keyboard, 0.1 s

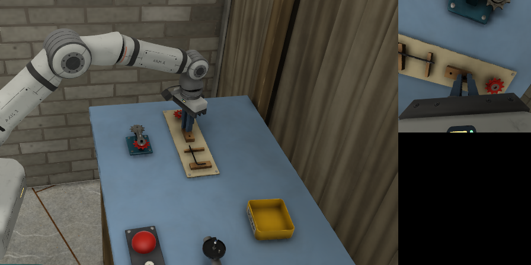R 55 876 1150, 0 100 0, -63 0 78, 11. Camera 910, 7 61 79, 99 -11 0

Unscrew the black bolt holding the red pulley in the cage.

> a1 r2 s1 z10
